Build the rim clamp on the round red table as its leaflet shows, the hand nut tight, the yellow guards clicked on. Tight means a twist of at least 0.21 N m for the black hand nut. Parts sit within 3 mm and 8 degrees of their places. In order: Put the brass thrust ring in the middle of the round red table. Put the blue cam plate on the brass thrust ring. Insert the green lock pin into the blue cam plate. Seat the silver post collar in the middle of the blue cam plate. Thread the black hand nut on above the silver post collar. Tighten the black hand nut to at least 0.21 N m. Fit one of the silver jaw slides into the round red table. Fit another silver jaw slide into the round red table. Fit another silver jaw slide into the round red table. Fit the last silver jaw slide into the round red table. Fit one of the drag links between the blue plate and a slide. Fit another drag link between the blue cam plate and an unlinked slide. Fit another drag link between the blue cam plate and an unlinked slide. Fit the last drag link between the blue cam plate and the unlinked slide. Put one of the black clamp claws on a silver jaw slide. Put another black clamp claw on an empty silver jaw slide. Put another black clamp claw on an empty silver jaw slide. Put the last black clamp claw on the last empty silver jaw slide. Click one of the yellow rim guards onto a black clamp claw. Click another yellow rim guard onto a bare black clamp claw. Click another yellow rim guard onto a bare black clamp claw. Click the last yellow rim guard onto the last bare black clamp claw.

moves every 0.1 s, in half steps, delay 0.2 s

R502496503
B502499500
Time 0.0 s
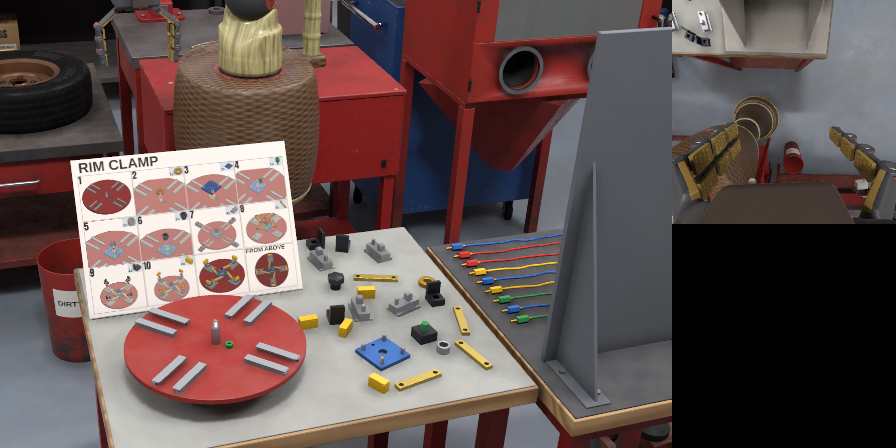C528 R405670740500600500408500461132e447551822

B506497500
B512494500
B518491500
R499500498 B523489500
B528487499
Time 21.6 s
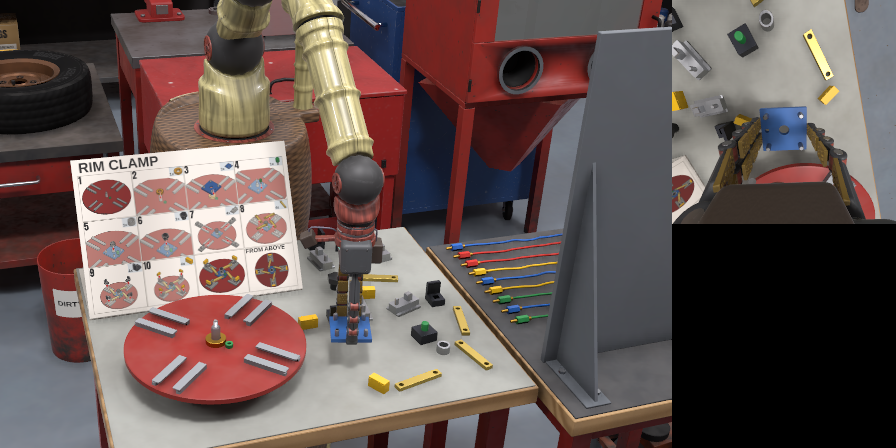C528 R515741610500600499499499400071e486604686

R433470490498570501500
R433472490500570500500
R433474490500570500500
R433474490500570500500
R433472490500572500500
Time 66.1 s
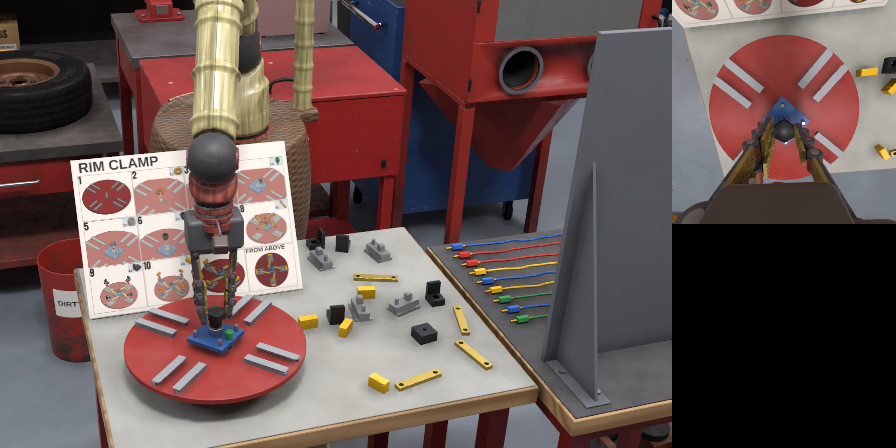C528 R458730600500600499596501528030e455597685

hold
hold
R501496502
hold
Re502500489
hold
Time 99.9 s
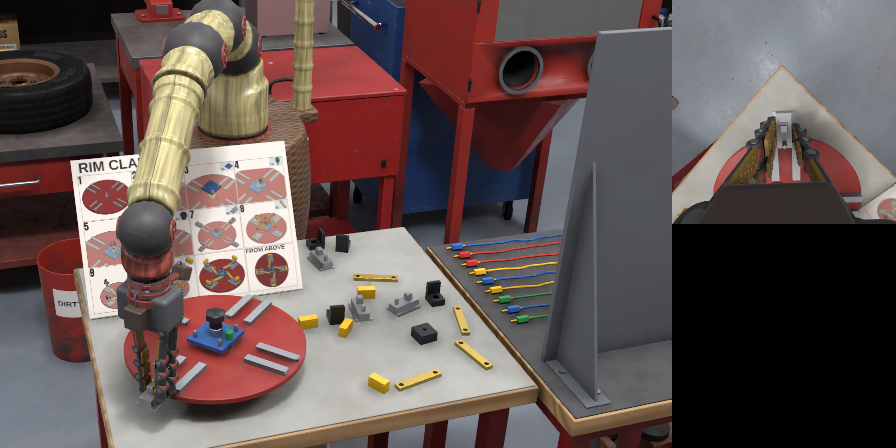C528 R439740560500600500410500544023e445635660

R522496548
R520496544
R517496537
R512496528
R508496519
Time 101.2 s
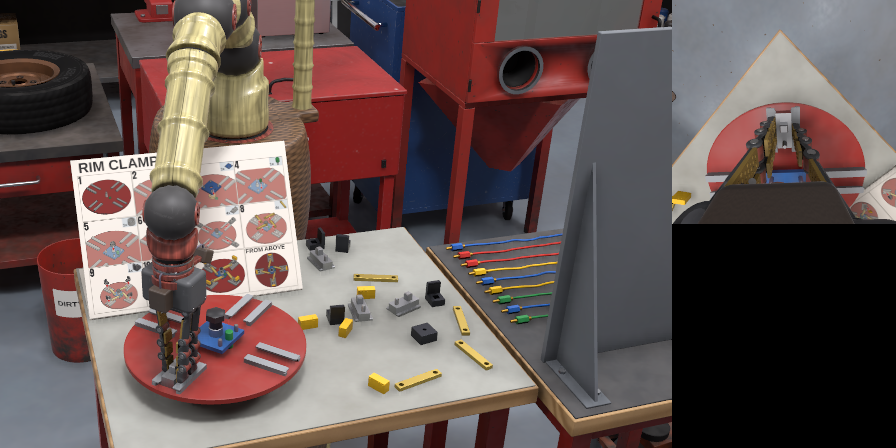C528 R445740574499600500410499544023e449621667

hold
hold
hold
hold
R502496503
hold
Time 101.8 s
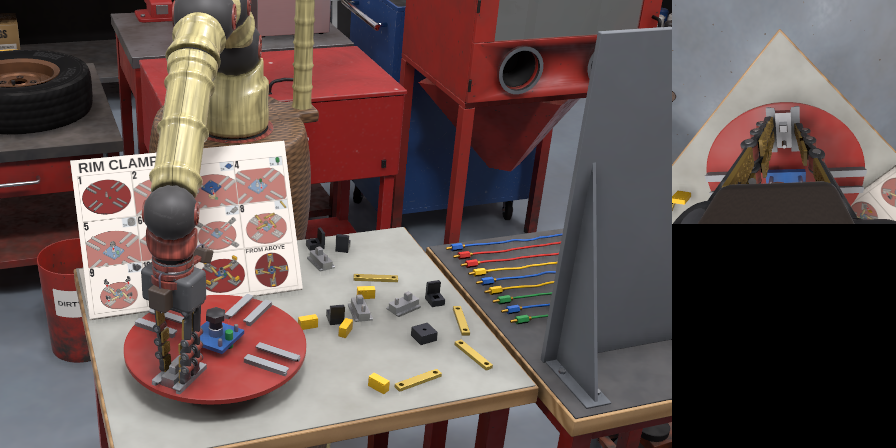C528 R445740574500600500410499544033e449621667

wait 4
R503496505
hold
hold
hold
R502474503
R503450505
R511426512500496500500
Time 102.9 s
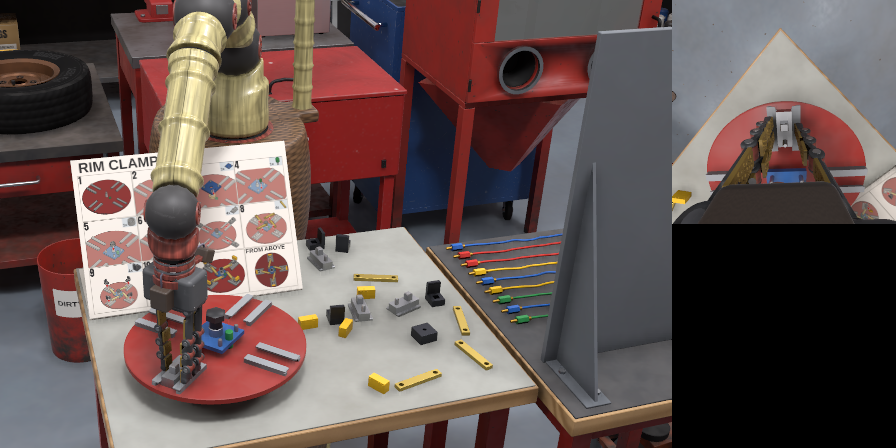C528 R446740574500600500410500544033e449621667

R521420524500490500506
R544432545500486500500
R568454565500484500500
R581478578500482500500
R587492584500480500500
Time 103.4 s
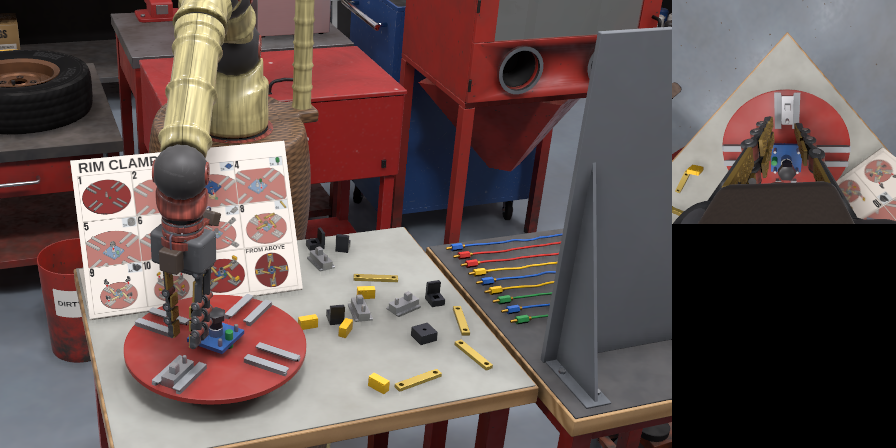C528 R451724579500600500407500538033e452608674

R587508586503480501500
R586514585502478499500
R586522585502478499500
R586524585502478499500
R586526585502478499500
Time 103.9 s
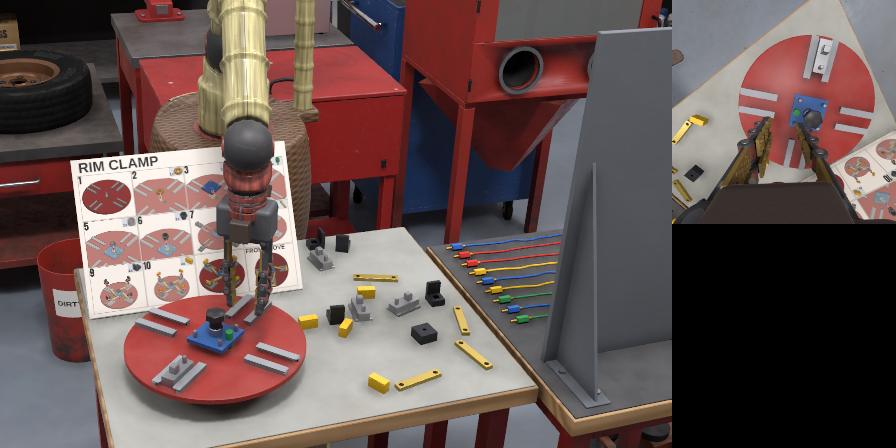C528 R474724601499600499402499520039e463595688

R584526586502478499500
R584526586502478499500
R583526584502478499500
R583526581501478497500
R582528582501480497500
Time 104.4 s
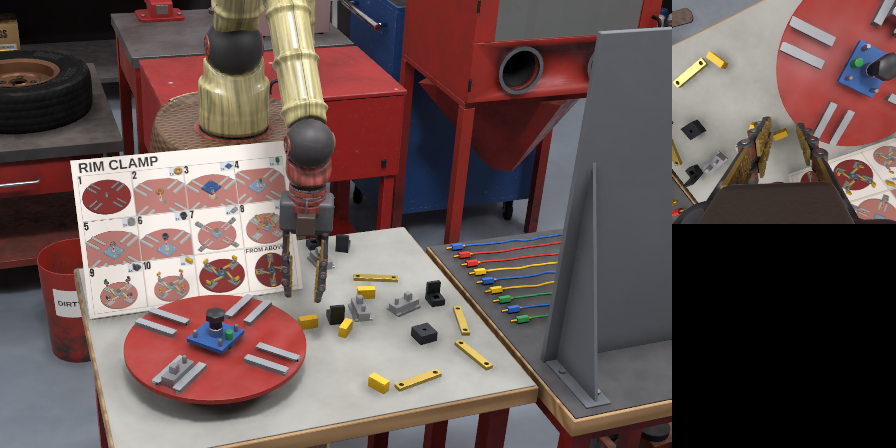C528 R498732623499600499400499499039e474590697

R577530579500482500500
R568530570500484500500
R548530550501488497500
R526528528502494496500
R508516512
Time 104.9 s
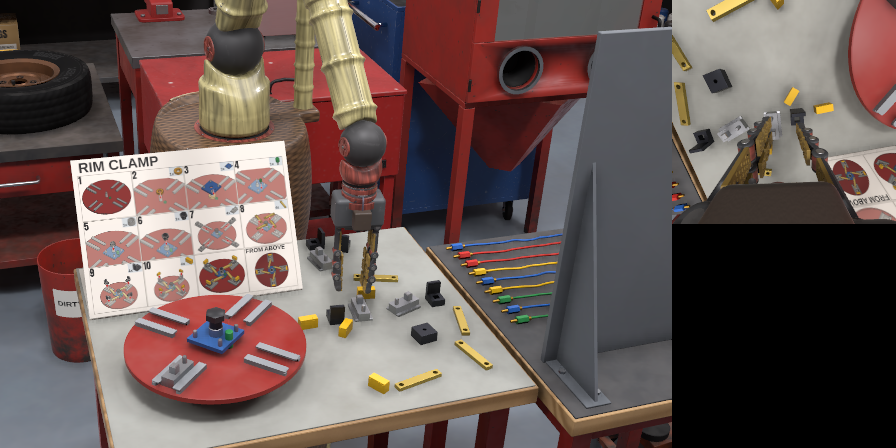C528 R520740645498600499402498480039e487591705

hold
hold
R497496502500500500500
R498496501
hold
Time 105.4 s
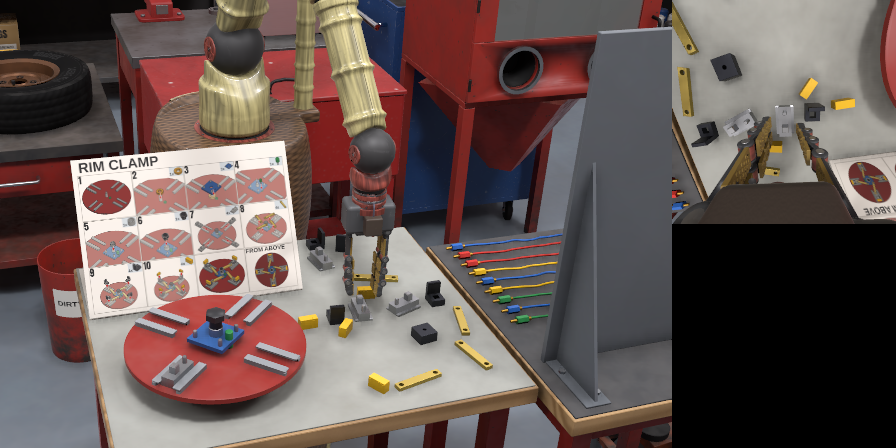C528 R524745648500600500403500478039e490593705

hold
hold
R496498501
R494498499
hold
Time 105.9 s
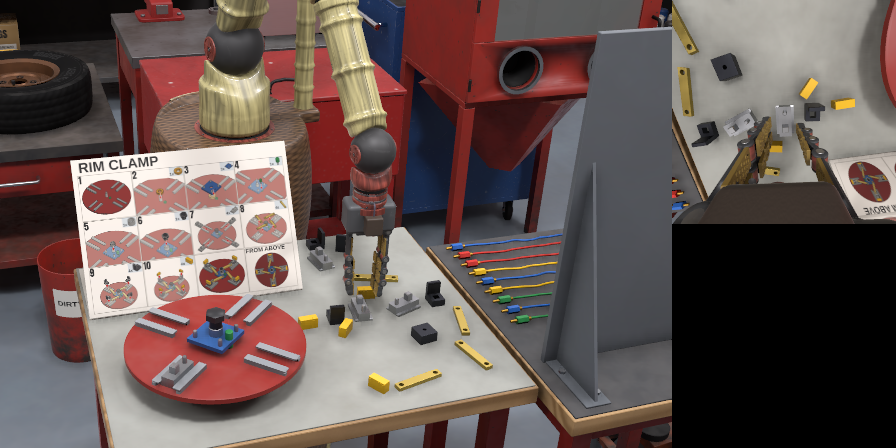C528 R524745648500600500403499478039e490593704

R496496501
hold
hold
R497516499
R497534499
R497542499
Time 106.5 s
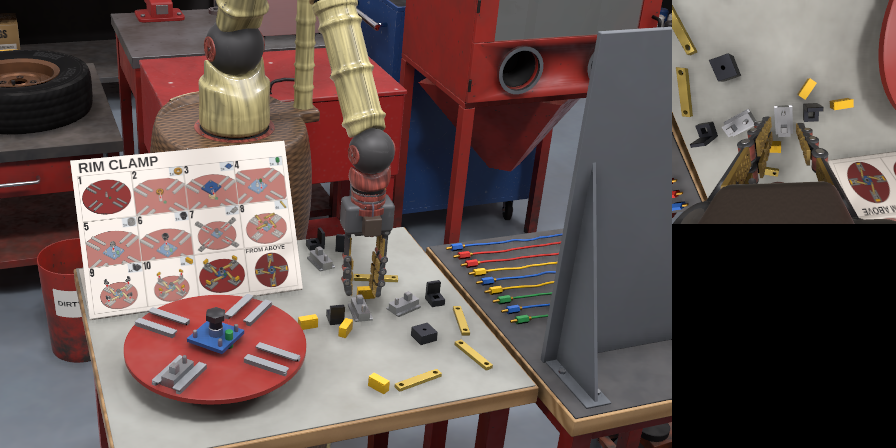C528 R524745648500600500403500478039e490593704

R499534498
R497518502
R497502502
Re506496487
R497496502499498498474
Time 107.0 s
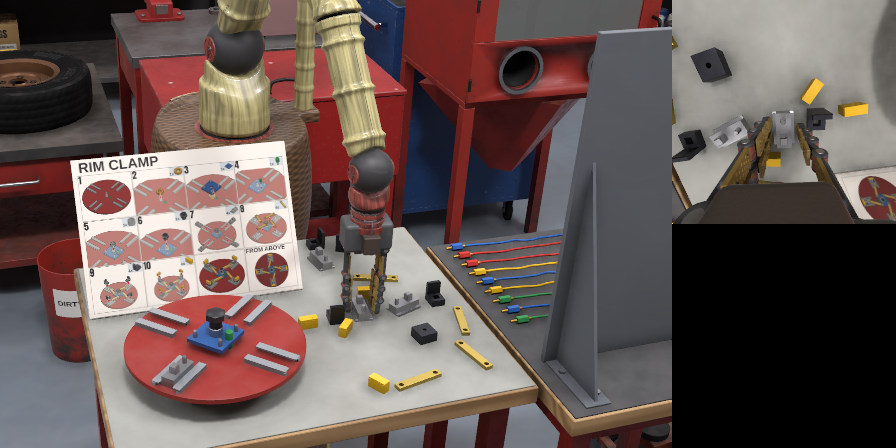C528 R524754647499600500403499478039e492599700

hold
R498498501500500500500
hold
R498496501
hold
